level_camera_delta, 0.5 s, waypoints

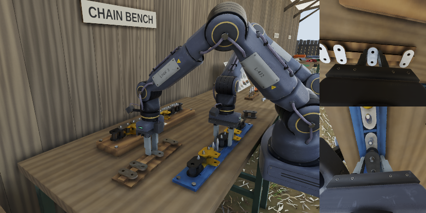R 243 368 749, 0 100 0, -80 0 61, 45. L -39 367 688, 0 100 1, 55 -1 83, 30. Base. Camera 397, -1 28 96, 100 2 0

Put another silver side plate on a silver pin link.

R510450510500500500500 L504486502500494500470 B500500500
